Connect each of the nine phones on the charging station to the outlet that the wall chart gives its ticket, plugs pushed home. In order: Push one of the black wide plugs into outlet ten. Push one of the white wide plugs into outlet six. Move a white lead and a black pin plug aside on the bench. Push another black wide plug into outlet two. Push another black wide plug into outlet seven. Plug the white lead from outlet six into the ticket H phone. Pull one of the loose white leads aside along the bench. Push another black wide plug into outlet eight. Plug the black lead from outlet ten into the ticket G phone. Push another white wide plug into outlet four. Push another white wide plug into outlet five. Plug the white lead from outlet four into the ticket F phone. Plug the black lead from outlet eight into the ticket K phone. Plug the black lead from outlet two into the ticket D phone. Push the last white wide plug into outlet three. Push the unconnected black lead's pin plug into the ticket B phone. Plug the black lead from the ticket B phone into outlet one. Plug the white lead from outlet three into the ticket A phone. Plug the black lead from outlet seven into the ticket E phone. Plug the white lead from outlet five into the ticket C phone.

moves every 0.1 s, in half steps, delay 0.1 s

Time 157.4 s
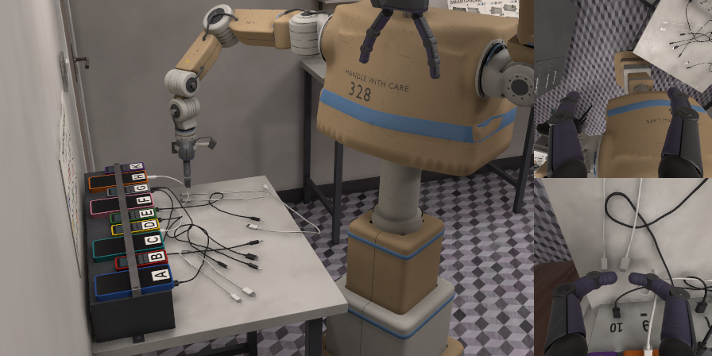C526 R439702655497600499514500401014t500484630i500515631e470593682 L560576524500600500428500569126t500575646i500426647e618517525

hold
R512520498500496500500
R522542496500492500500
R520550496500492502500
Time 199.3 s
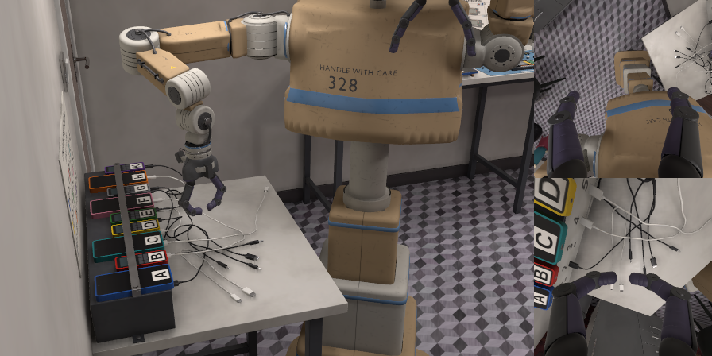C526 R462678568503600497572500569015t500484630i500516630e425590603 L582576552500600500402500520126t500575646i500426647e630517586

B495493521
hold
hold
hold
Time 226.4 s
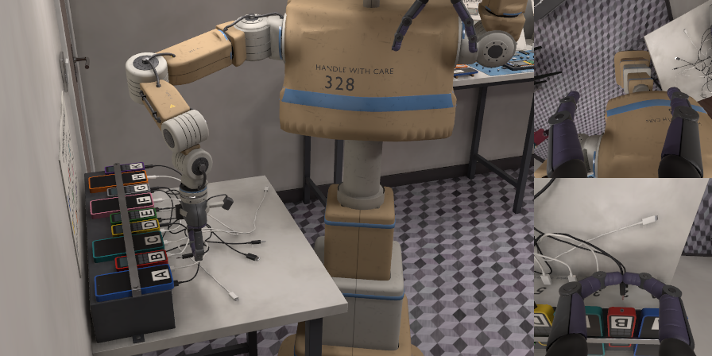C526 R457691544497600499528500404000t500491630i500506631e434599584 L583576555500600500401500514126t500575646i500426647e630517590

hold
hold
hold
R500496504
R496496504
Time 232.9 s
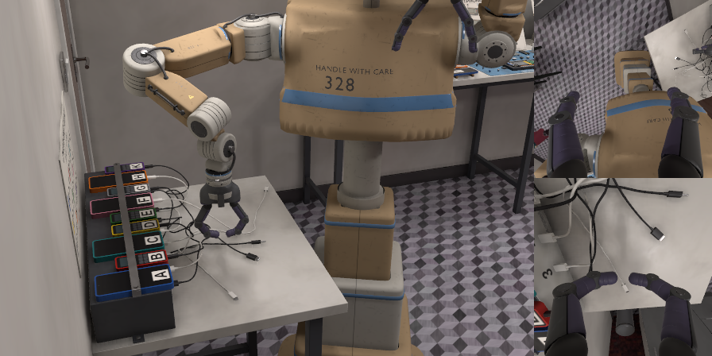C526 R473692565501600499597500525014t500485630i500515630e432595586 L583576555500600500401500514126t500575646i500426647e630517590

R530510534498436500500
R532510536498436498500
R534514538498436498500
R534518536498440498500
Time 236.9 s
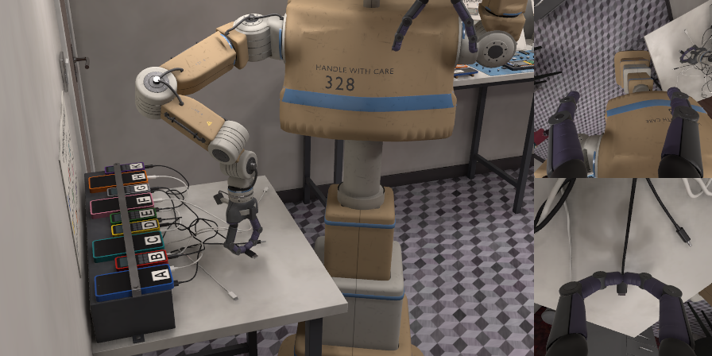C526 R484704567503600498572500569000t500492630i500507631e438607581 L583576555500600500401500514126t500575646i500426647e630517590

R496480452500536500500
R494482452500536502500
R490484452500536502500
R488488454500536502500
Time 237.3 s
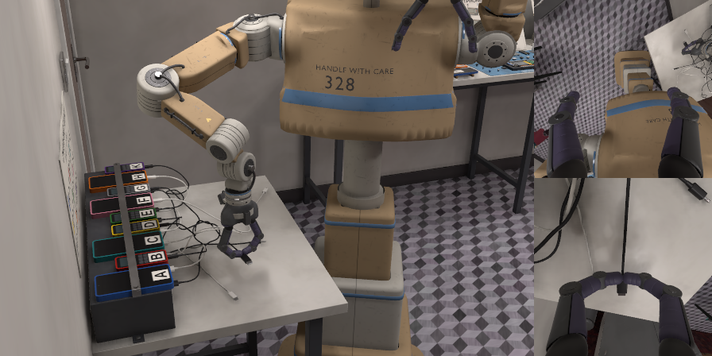C526 R483701556502600497588500547000t500492630i500507631e440604578 L583576555500600500401500514126t500575646i500426647e630517590

R484492454498536500500e510492488
R482494456498534500500e508488488
R482494458500532500500e510494488
R484496464500528502500
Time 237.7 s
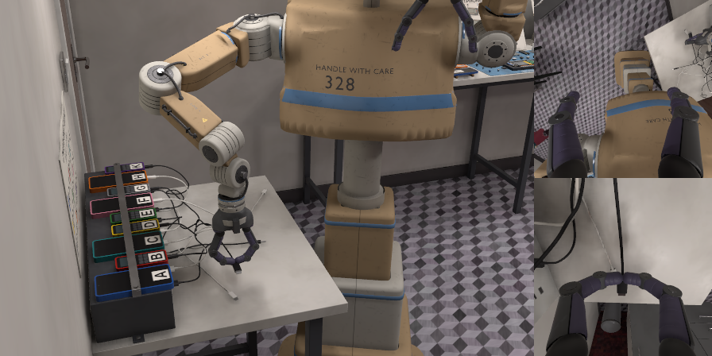C526 R479700546501600497598500522000t500492630i500507631e442603576 L583576555500600500401500514126t500575646i500426647e630517590

R488496470498520502500
R490496476498514500500
R496496488
R500496498
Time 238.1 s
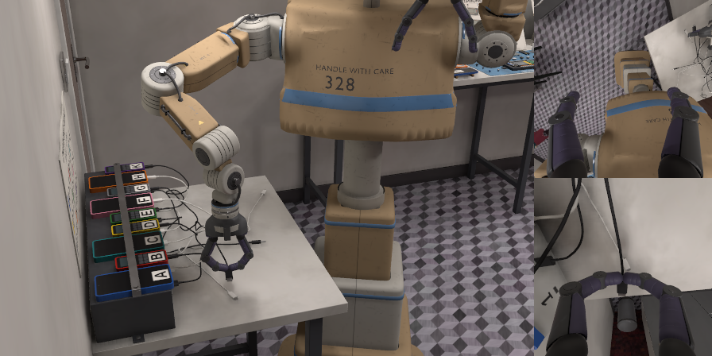C526 R476700541501600497599500511000t500492630i500507631e443603575 L583576555500600500401500514126t500575646i500426647e630517590

hold
hold
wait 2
R502498500
R502498494500502500500
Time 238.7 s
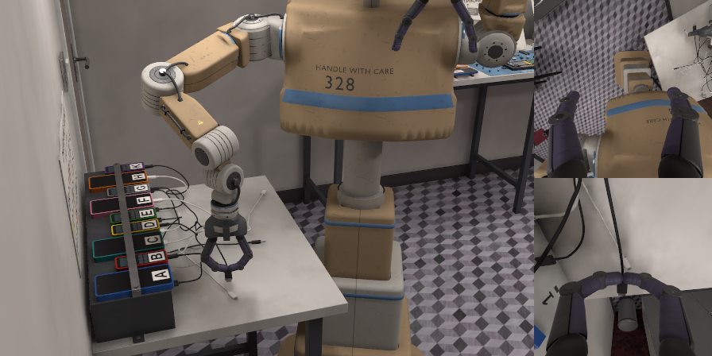C526 R476700540500600496599500511000t500492630i500507631e443603575 L583576555500600500401500514126t500575646i500426647e630517590

R500498492500504500500
R500498492500504502500
R500498490500504502500
R500498490500504500500
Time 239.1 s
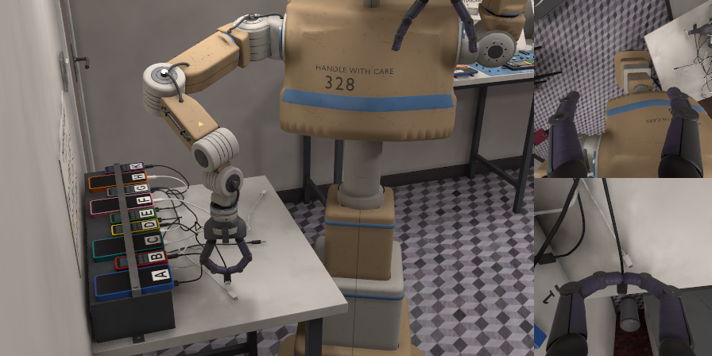C526 R476700538500600497600501508000t500492630i500507631e444603574 L583576555500600500401500514126t500575646i500426647e630517590

R500498490
R502498492500502500500
R502498492500504500500
R500498492500504500500
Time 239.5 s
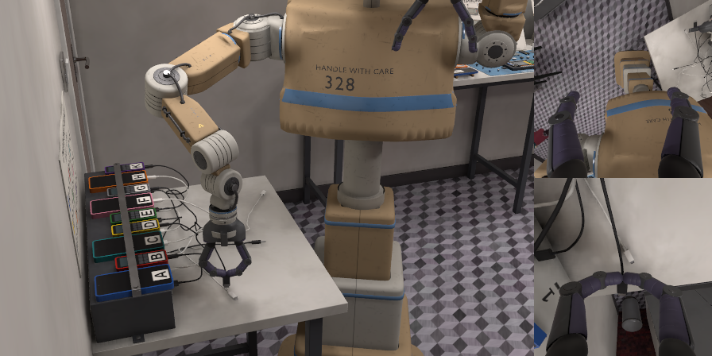C526 R475701536500600497600500506000t500492630i500507631e446603573 L583576555500600500401500514126t500575646i500426647e630517590

R500498490498504500500
R500498490498504500500
R502498492
R502498492500504502500
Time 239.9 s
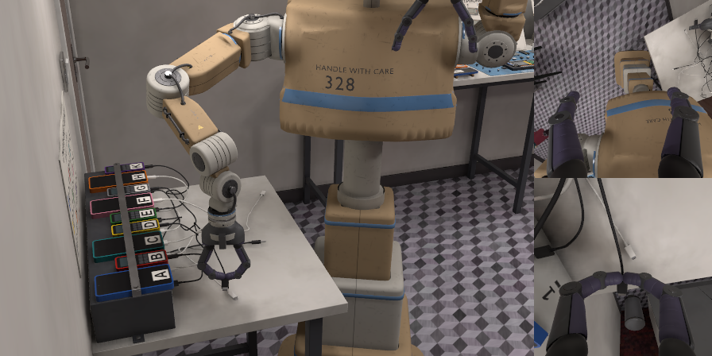C526 R475701533500600496600500503000t500492630i500507631e446603572 L583576555500600500401500514126t500575646i500426647e630517590

R500498492
R500498490500504500500
R500498490
R500498492500502500500
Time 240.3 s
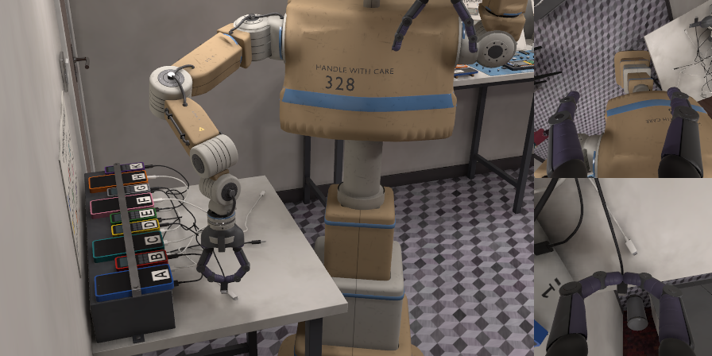C526 R475701531500600497600500501000t500492630i500507631e448604571 L583576555500600500401500514126t500575646i500426647e630517590

R500498492500504500500
R500496492
R502496492500504500500
R500498490
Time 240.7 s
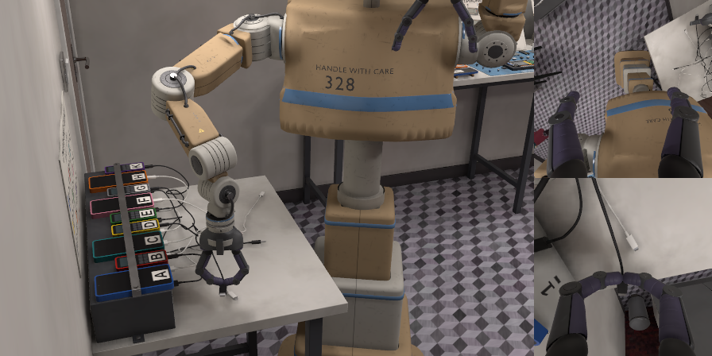C526 R474701529500600497600500498000t500492630i500507631e450604570 L583576555500600500401500514126t500575646i500426647e630517590

R500498490500502502500
R500498492498504502500
R500498492
R500498492500504500500
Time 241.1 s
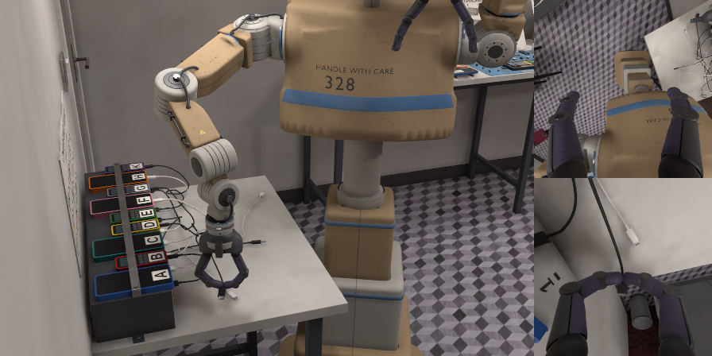C526 R474702527499600496600500496000t500492630i500507631e451604569 L583576555500600500401500514126t500575646i500426647e630517590

R500498490
R502498490500504500500
R502498494
hold
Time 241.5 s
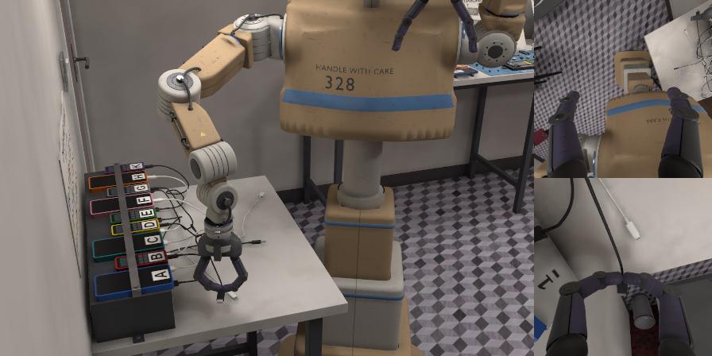C526 R474702524500600497600500493000t500492630i500507631e453605568 L583576555500600500401500514126t500575646i500426647e630517590

hold
R500496504500502500500
R494498506500516500500
R488502508498534500500
R484504508498546502500
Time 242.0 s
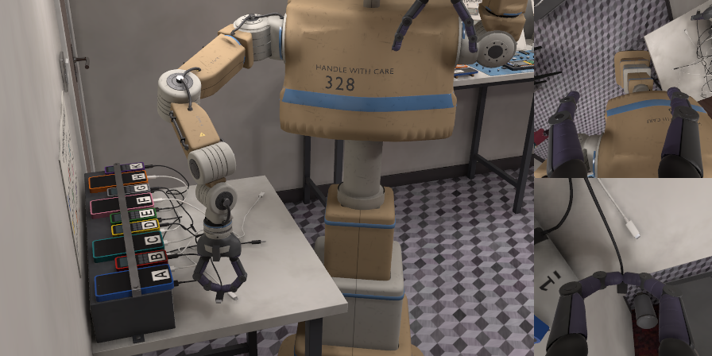C526 R473702525499600497599500485000t500492630i500507631e452605569 L583576555500600500401500514126t500575646i500426647e630517590

R484504508498552502500
R482506508498552500500
R480506508498554500500
R482506506498554500500
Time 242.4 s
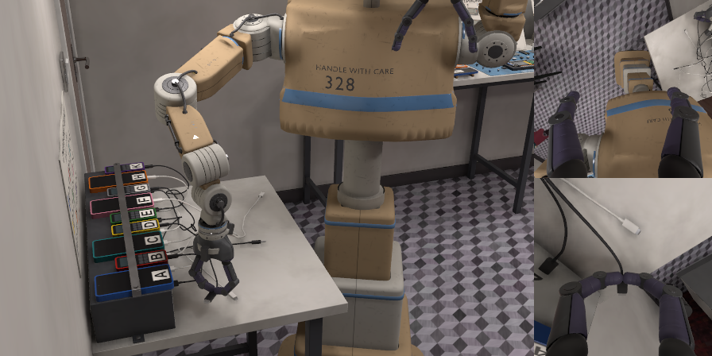C526 R468704526498600496586500448000t500492630i500507631e450608571 L583576555500600500401500514126t500575646i500426647e630517590

R482504504498554502500
R482506506500554502500
R482504504500554502500e506506498
R484504502498552502500e506504496
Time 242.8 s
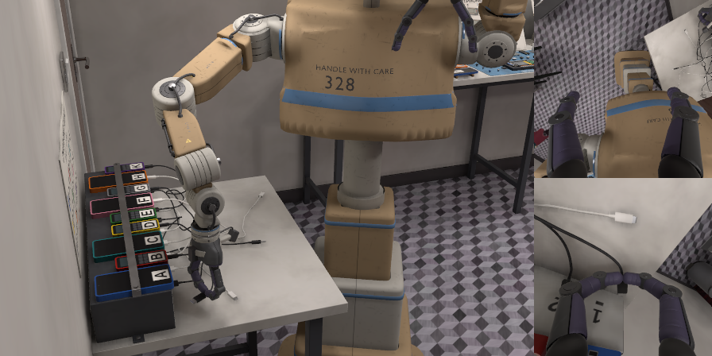C526 R464706527495600497558500419000t500492630i500507631e450611572 L583576555500600500401500514126t500575646i500426647e630517590

R484504502498548502500
R484506504500536502500
R484504504500522502500t500505497i500492495
R492500502
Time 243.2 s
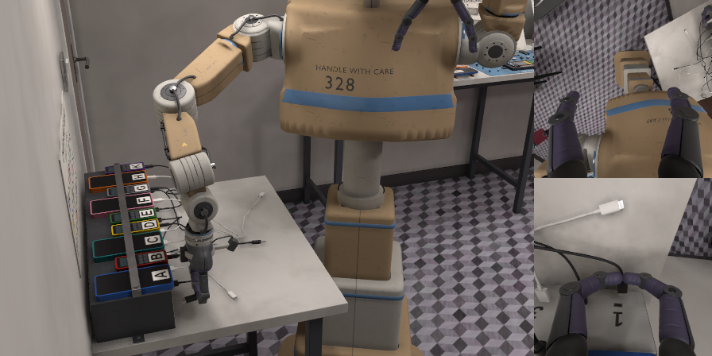C526 R460708527493600499530501405000t500492630i500507631e450612572 L583576555500600500401500514126t500575646i500426647e630517590

Rt500506496i500490494
R502498502
Rt500507496i500489493
R502496502
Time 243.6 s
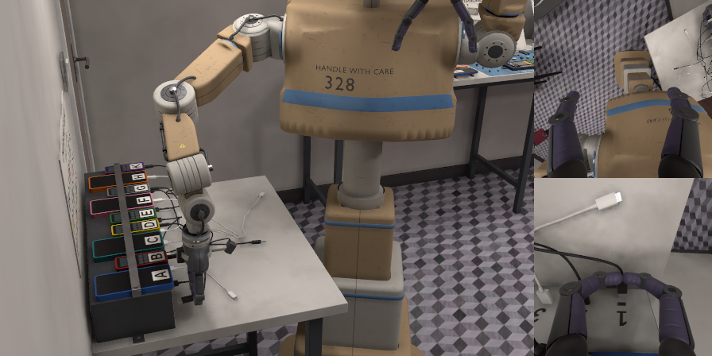C526 R459708527493600498528500404000t500492630i500507631e450612572 L583576555500600500401500514126t500575646i500426647e630517590

R502492502t500508495i500488492
R502490502
R498490500
R494492500
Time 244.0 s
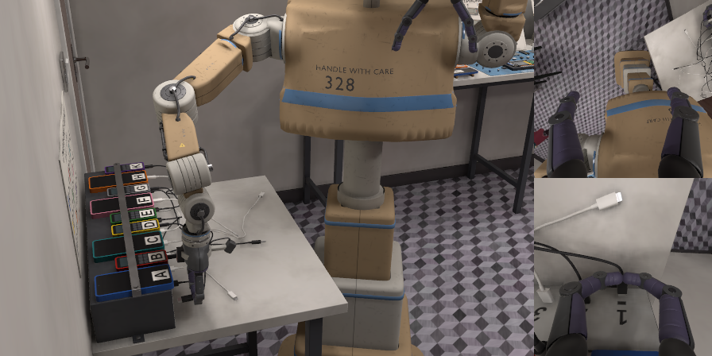C526 R459708527493600498528500404000t500492630i500507631e450612572 L583576555500600500401500514126t500575646i500426647e630517590

R492492500
R492494498
R492494498
R494496500
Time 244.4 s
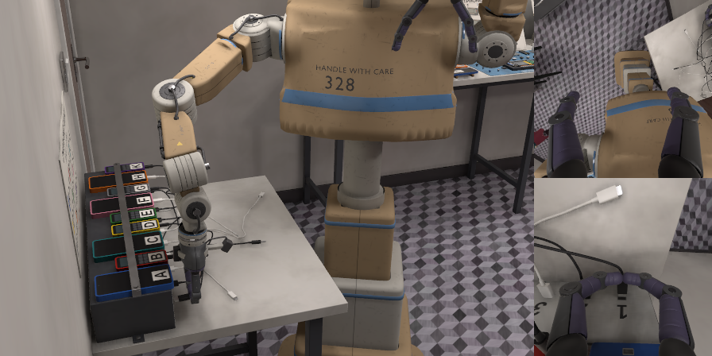C526 R456707526493600498528501404000t500492630i500507631e450611572 L583576555500600500401500514126t500575646i500426647e630517590

R494496500
R494498500
R494498498
R492498498t500510494i500485490
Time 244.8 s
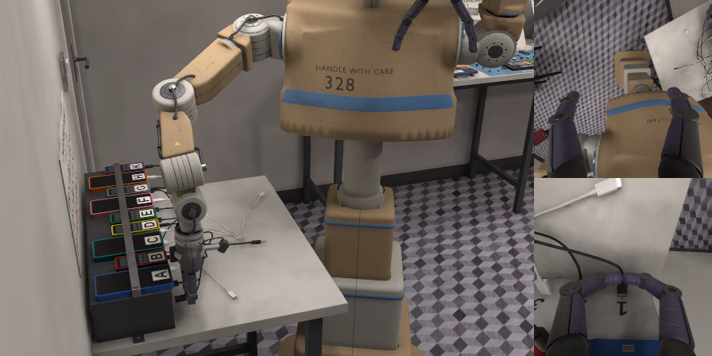C526 R455707526493600498528500404000t500492630i500507631e450611572 L583576555500600500401500514126t500575646i500426647e630517590

R490496498t500511492i500482487
R488496498t500513491i500480485
R486496498t500514489i500478483
R484496498t500515489
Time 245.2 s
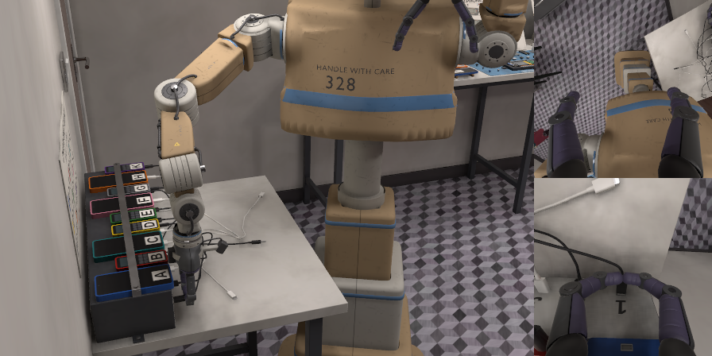C526 R454707525493600499529501404000t500492630i500507631e450611572 L584576555500600500401500514126t500575646i500426647e630517590

R482496498i500477482
R482496498t500516488i500476481
hold
Ri500475480
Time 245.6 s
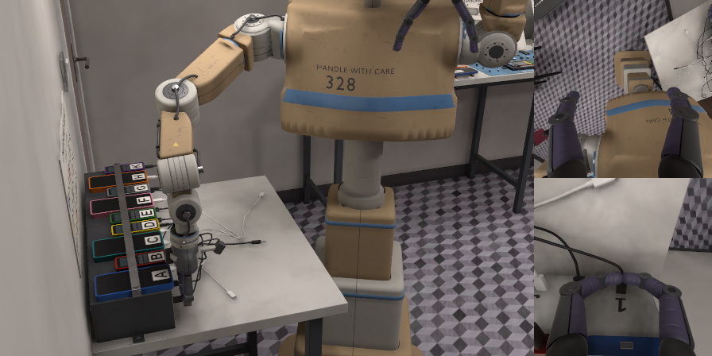C526 R453707525494600499529501404000t500492630i500506631e451611572 L584576555500600500401500514126t500575646i500426647e630517590

hold
Rt500517487
R494496500t500513490i500480484
R502496500t500503496i500494493
R504496500t500494500i500506499
R504496500t500493500i500509499
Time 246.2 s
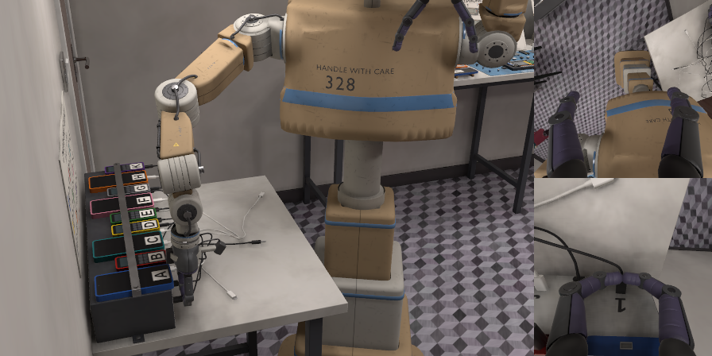C526 R453707524493600498528501404000t500490630i500506630e451611571 L583576555500600500401500515126t500575646i500426647e629517590

R510488500t500493501i500511501
R518480498t500495500i500507501
R532478492t500498500i500502501
R546478488500494500500t500501500
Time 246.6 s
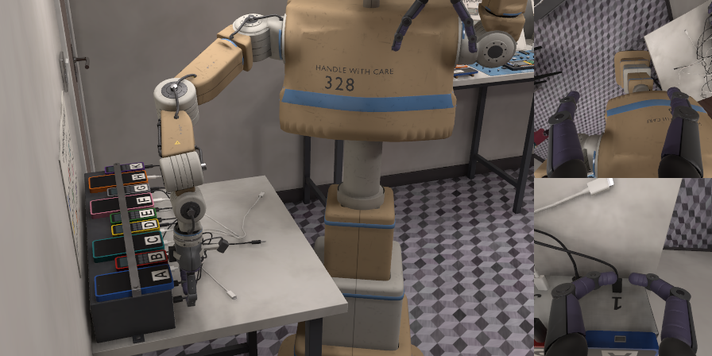C526 R457705523493600498528500404016t500483630i500516630e452610570 L583576555500600500401500514126t500575646i500426647e630517590

R546482494500476500500
R536488504500454498500t500501500
R526492510500442498500
R524492514500440498500
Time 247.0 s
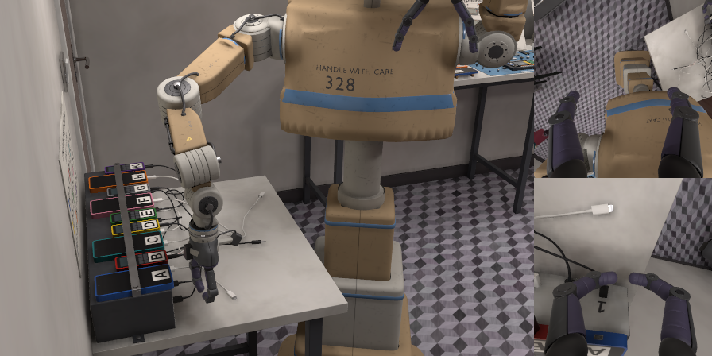C526 R465702523494600496555500417014t500484630i500515631e452609570 L583576555500600500401500514126t500575646i500426647e630517590

R526492516500442500500
R524494518502442500500
R522494520502440500500e494486500
R520494520502438498500
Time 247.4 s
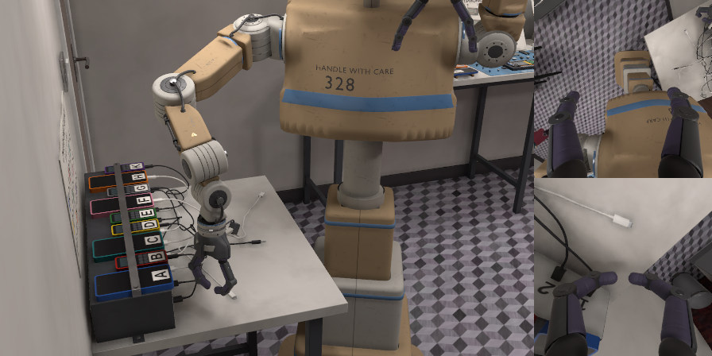C526 R470701526497600495586500449014t500484630i500515631e449606571 L583576555500600500401500514126t500575646i500426647e630517590

R518496522502440498500
R516496524500442500500
R514496526500442500500
R514496526502440500500
